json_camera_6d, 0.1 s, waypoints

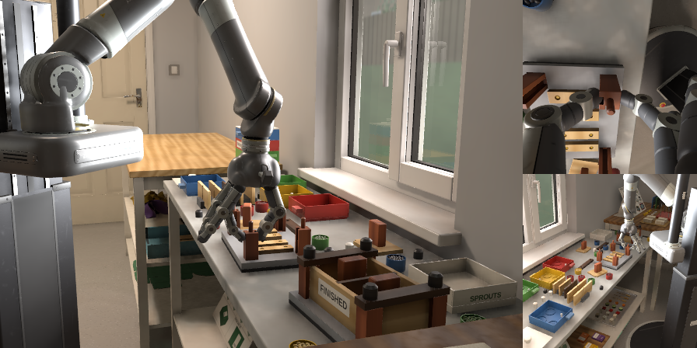R -23 125 1142, -6 98 17, -97 -1 -25, 20, tips 0 -22 175, 30 108 170, 0 21 177, -30 98 175. Base. Camera 1176, 0 -98 -18
{"arm": {"position": [-0.023, 0.125, 1.142], "rotation": [0.246, 0.180, -0.953, -0.968, -0.012, -0.252], "gripper": 0.020, "thumb": [0.000, -0.022, 0.175], "index": [0.030, 0.108, 0.170], "middle": [0.000, 0.021, 0.177], "ring": [-0.030, 0.098, 0.175]}, "base": [0.000, 0.000, 0.000]}

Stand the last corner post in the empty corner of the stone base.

{"arm": {"position": [-0.023, 0.125, 1.142], "rotation": [0.254, 0.178, -0.951, -0.966, -0.002, -0.258], "gripper": 0.026, "thumb": [0.000, -0.026, 0.175], "index": [0.030, 0.108, 0.170], "middle": [0.000, 0.024, 0.178], "ring": [-0.030, 0.098, 0.175]}, "base": [0.000, 0.000, 0.001]}
